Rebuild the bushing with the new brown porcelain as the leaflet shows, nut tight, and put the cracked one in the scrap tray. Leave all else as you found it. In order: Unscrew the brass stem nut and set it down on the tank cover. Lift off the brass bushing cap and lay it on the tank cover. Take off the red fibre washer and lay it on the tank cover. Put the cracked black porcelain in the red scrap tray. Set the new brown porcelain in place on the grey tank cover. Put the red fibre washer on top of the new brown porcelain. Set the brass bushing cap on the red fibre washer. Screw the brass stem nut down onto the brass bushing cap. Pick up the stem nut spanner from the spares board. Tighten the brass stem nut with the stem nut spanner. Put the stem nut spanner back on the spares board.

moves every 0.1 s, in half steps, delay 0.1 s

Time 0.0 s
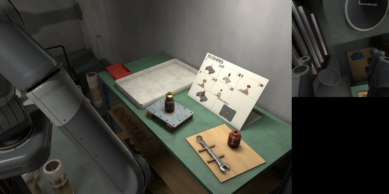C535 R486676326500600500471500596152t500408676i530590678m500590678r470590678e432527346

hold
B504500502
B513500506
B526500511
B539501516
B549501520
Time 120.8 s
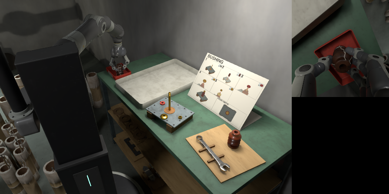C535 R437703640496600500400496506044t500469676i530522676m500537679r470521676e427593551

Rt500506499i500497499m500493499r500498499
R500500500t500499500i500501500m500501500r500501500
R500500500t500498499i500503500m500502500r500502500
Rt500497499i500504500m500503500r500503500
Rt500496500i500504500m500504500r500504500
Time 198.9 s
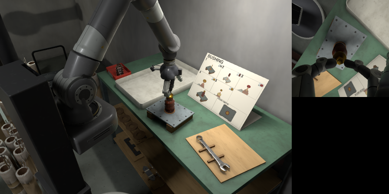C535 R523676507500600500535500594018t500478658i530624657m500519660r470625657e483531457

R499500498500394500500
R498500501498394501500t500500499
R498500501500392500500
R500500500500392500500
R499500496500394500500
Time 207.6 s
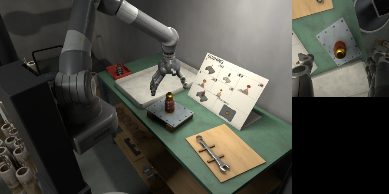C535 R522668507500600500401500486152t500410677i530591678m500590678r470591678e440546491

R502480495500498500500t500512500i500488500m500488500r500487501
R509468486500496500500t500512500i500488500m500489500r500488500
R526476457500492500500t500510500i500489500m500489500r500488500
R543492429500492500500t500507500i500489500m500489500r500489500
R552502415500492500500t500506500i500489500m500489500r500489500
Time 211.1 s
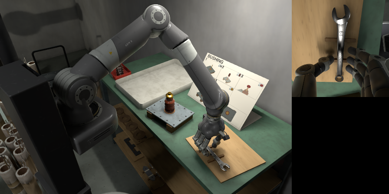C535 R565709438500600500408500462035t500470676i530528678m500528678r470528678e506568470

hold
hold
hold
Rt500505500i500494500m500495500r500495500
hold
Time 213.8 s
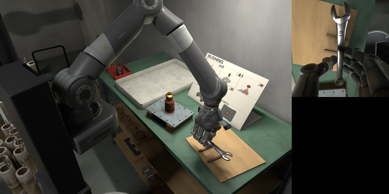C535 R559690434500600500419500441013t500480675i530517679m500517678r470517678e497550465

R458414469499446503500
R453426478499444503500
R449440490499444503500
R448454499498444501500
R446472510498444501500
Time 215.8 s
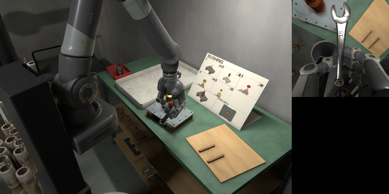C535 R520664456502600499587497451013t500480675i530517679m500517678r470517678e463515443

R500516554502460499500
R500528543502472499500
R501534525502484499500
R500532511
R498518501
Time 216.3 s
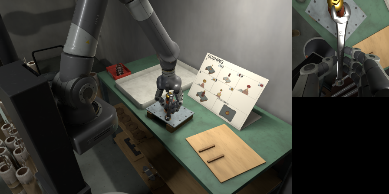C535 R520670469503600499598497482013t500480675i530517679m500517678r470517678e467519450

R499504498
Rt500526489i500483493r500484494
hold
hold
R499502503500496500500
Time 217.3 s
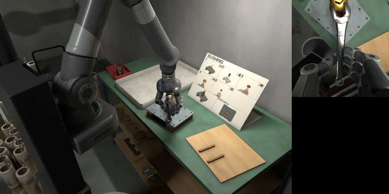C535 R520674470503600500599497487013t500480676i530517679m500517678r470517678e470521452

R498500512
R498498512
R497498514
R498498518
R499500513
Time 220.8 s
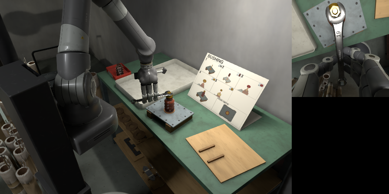C535 R494674497500600497520497402014t500481675i530514677m500518678r470521679e441526472

R497498529500532500500i500488495r500477491
R498498527500530500500
R498498518502520499500
hold
R503496503
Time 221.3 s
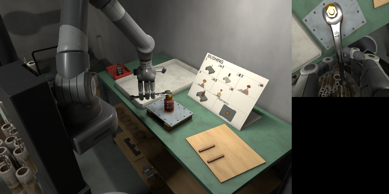C535 R492674503499600497499496400014t500481675i530513677m500518678r470523679e437529476

R503496503501506497500
hold
R503498503
R503498503502504499500
R502498499502490499500i500490496r500475490
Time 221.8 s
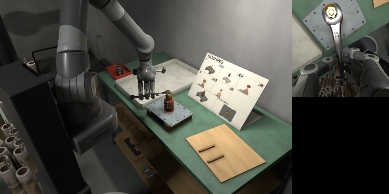C535 R493674503500600497498497400014t500481675i530513677m500518678r470523679e437529476

R503498497500478500500
R502498495500478500500
R502498495502480499500i500487495r500479492
R503498492502482499500
R501498491500484500500i500484494r500482493
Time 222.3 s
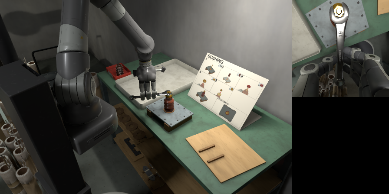C535 R493674502500600497514497401013t500481675i530516678m500517678r470518678e439527474

R490498491500488500500
R476498488
R463496482
R464490480i500482493r500485494
R482464481500504500500
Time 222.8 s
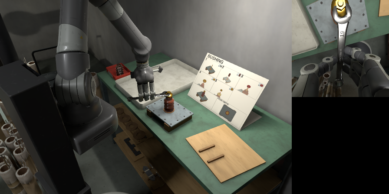C535 R488674498501600498524498403013t500481675i530518679m500517678r470516677e438525470

R502442478500510500500
R537456462501522502500
R569484445501536502500
R585500438500542500500
R585502438500542500500
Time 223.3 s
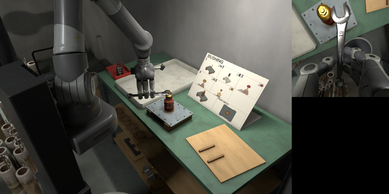C535 R494665489500600499507499400013t500481675i530517679m500517678r470517678e438519462

R583502437500542500500
R581502438500542500500
R584502439499542498500
R583502437499542498500
R581500438499542498500
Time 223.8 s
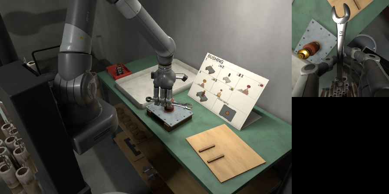C535 R515666474499600499471499404013t500481675i530517679m500517678r470517678e452523466

R584500439501542497500
R584502439501542497500
R581502438499542498500
R581502438499542498500
R582504440501542497500
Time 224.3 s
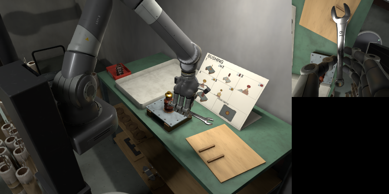C535 R540666455499600500432499427013t500481675i530517679m500517678r470517678e469531470

R578516441501540497500
R573530445499536498500
R560552455499530498500
R543572468499522498500
R525586482499514498500
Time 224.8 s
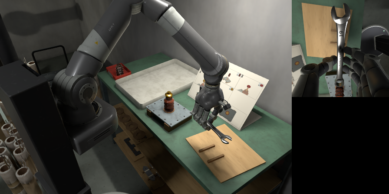C535 R561674441499600500410499456013t500481675i530517679m500517678r470517678e488545471

R510590492
R502590499
R498584501501500497500
R496566501
R496546501
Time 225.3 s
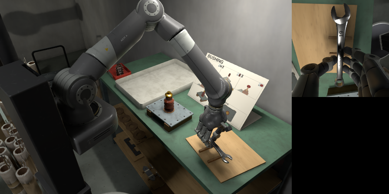C535 R565698438499600500407499462013t500481675i530517679m500517678r470517678e501562471

R499522503
hold
R498498501
hold
hold
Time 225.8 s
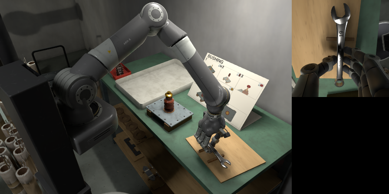C535 R565705438500600500407500462013t500481675i530517679m500517678r470517678e503566472

hold
R500510500
R500520500500498500500
R502524499
R502524499
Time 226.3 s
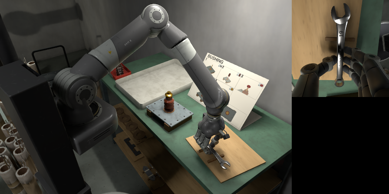C535 R565708438500600501408500461013t500481675i530517679m500517678r470517678e504568471

R500520500
R498514501
R500506500
R500502500
hold
hold
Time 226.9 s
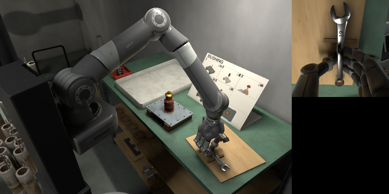C535 R565712438500600500408500461013t500481675i530517678m500517678r470517678e506571471

Rt500513495i500491497m500492497r500492497
Rt500499500i500499500m500499500r500499500
Rt500499500i500501500m500502500r500501500
Rt500498500i500503500m500503500r500503500
Rt500498500i500504500m500504500r500504500
Rt500493500i500510500m500508500r500508500
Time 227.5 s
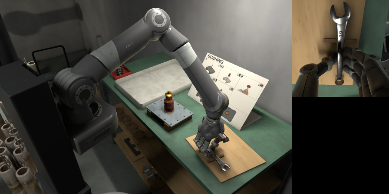C535 R565712438500600500408500462018t500478676i530518679m500519678r470519678e506571471

Rt500482500i500517500m500515500r500515500
Rt500471499i500521500m500522500r500521500
Rt500464497i500523499m500524500r500524500
hold
Rt500492500m500510500
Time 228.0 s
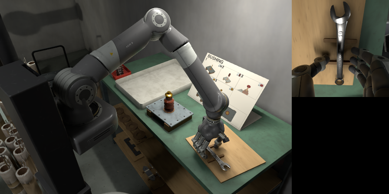C535 R565712438500600500408500461057t500457676i530538679m500538678r470537678e506571471

Rt500504501
Ri500501500m500501500
Rt500505501
hold
hold
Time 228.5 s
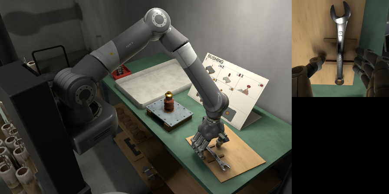C535 R565712438500600501408500461081t500446676i530550678m500551678r470550678e506571471

R500490500
R500472500
R500450500
R498430501
R500412500
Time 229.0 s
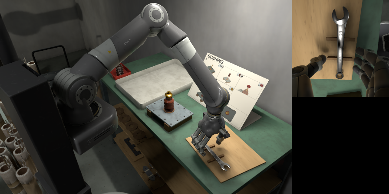C535 R565704438500600501408501461081t500447676i530550678m500551678r470550678e504567471

R500400500
R495396498
R488396498
R474404495
R455416490
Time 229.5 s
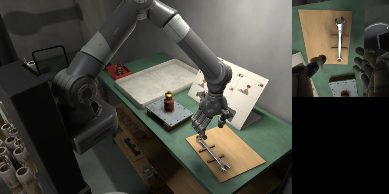C535 R563676438501600501408501461080t500447676i530550678m500551678r470551678e492549470

R437432488
R426448486
R430464487
R444476490
R467486494
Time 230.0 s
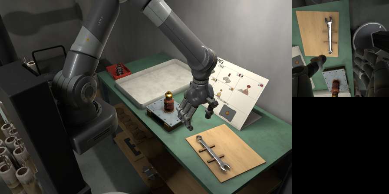C535 R546661434501600501408501462080t500447676i530550678m500551678r470551678e475532466

R486494497
hold
hold
hold
hold
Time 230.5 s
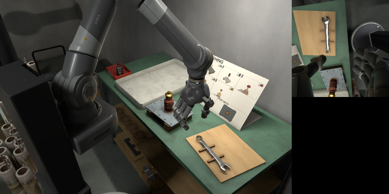C535 R543660434500600501408500461080t500447676i530550678m500551678r470551678e472529465

hold
hold
hold
hold
hold
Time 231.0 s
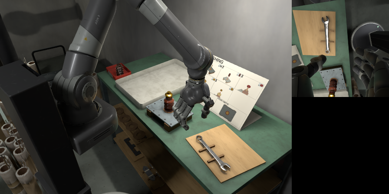C535 R543660434500600501408500461080t500447676i530550678m500551678r470551678e472530465

hold
hold
hold
hold
hold
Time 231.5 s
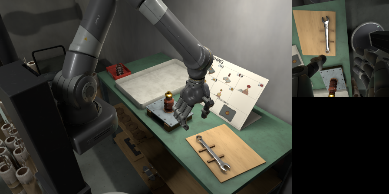C535 R543660434500600501408500461080t500447676i530550678m500551678r470551678e472530465

done
